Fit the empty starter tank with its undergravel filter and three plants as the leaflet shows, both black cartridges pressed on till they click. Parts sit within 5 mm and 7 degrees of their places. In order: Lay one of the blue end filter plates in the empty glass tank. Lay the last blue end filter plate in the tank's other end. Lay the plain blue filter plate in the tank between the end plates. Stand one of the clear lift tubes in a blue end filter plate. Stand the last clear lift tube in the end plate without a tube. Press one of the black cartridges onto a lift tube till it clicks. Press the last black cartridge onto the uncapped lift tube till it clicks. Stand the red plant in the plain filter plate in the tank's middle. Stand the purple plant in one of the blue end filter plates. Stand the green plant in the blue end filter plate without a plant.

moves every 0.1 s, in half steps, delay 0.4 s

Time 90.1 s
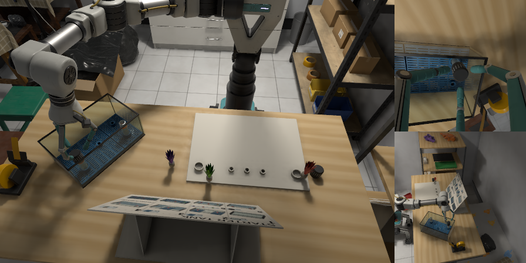C551 R405660363480597488413476456047t500470699i526515699m474515700e431598461

R674494503463548475500
R676496503464548471500
R676494503464548469500e497502505
R676494505467548467500
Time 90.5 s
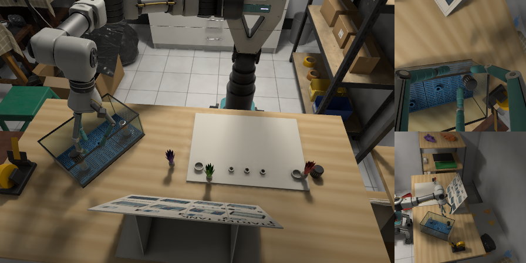C551 R423653363482596478406477476048t500470699i526515699m474515700e428596468

R676492503471546466500
R677494501475546465500
R677494501480546464500
R677494499484546463500e543486434
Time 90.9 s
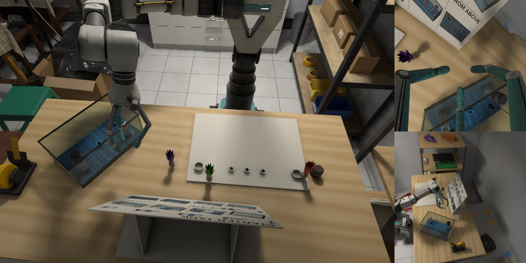C551 R451653362487592462401488505048t500470699i526515699m474515700e426597471

R677494499488546464500
R676492497492546463500
R676492497498546465500
R676492497503546464500e590482407
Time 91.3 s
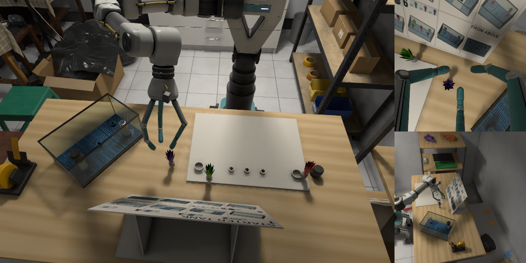C551 R479652361492587451405508531048t500470699i526515699m474515700e430596465

R676492497506546465500e601484407
R676492497512546466500e613486408
R676492495516546467500e622492410
R677492493522548468500e636494413
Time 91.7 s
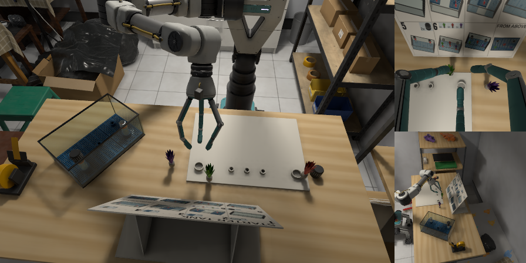C551 R507651360496586449419528552048t500470699i526515699m474515700e440592452

R675492493525548471500
R677490493527550472500
R677490493529550474500
R677492493530550476500
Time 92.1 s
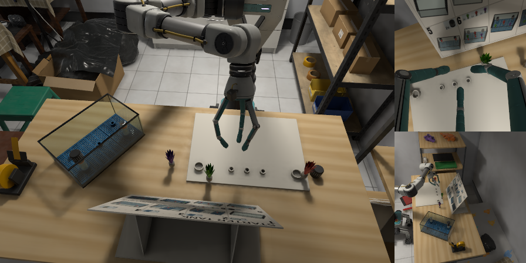C551 R535650360500589454442537572048t500470699i526515699m474515700e458589436

R675494493532550479500
R668506493533548481500
R658524493530546485500
R633552495526540488500
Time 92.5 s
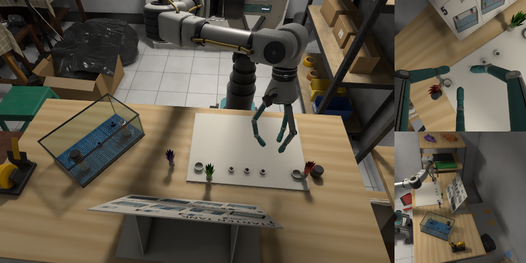C551 R563649359504594467470532590048t500470699i526515699m474515700e482589424

R606578497518532492500
R570596498512522495500
R543604500507514496500
R520598501
